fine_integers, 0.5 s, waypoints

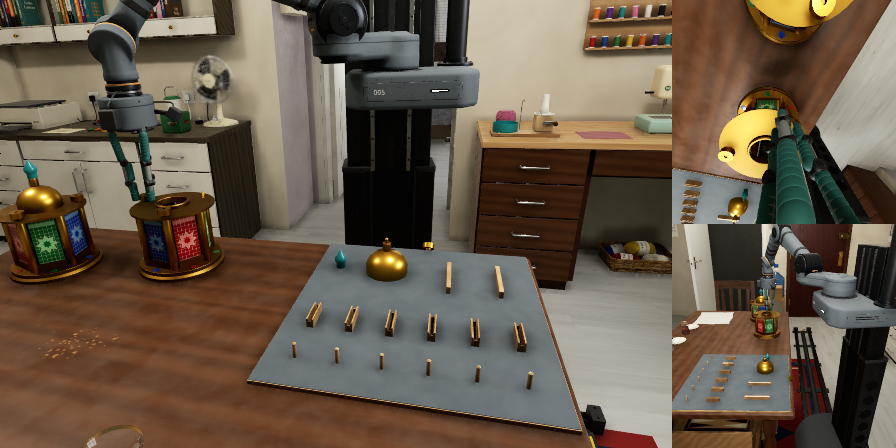R 319 -517 155, 0 0 -100, -54 -84 0, 24. Base. Camera 1176 -21 430, -92 -10 -37, -9 100 -4
31923,-51695,15507,-30093,8918,-26,2370,0,0,0

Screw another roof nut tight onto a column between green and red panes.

31941,-51556,15504,-20890,23425,-77,1522,2,15,0
